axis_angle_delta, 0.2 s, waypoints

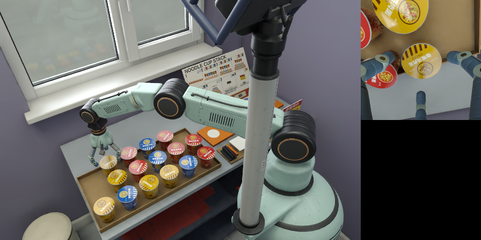R 549 426 118, 1 0 -100, 74 67 0, 91, tips 0 -54 147, 46 26 147, -46 27 147. Base. Camera -343 583 1014, 65 -39 -65, -55 -84 -4

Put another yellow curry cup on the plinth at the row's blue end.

position: 0.1 0.0 0.0; rotation: 0.80 -0.58 0.14 0.3; gripper: 9.1; thumb: 0.0 0.0 0.0; index: 0.0 0.0 0.0; middle: 0.0 0.0 0.0
base: 0.0 0.0 0.0
